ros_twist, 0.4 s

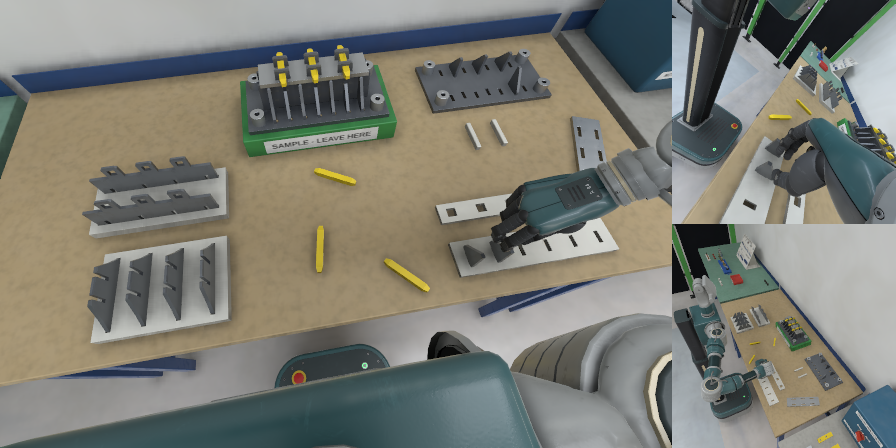R 252 -331 80, 2 8 -100, 0 100 8, 20, tips 15 29 125, 23 64 125, 6 65 125, -10 40 66, -21 39 60. Base. Head -10 64. Camera 111 -16 537, 43 -7 -90, -17 -98 0

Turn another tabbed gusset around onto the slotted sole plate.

twist: {linear: {x: -0.002, y: 0.001, z: -0.054}, angular: {x: 0.01, y: 0.02, z: 0.00}}
gripper: {position: 0.016}
thumb: {thumb_x: 0.002, thumb_y: 0.013, thumb_z: -0.002}
index: {index_x: 0.000, index_y: -0.003, index_z: 0.000}
middle: {middle_x: 0.000, middle_y: -0.003, middle_z: 0.000}
ring: {ring_x: 0.000, ring_y: 0.000, ring_z: -0.002}
little: {little_x: -0.001, little_y: 0.000, little_z: -0.003}
cmd_vel: {linear: {x: 0.000, y: 0.000}, angular: {z: 0.000}}
head: {pan: 0.00, tilt: 0.00}
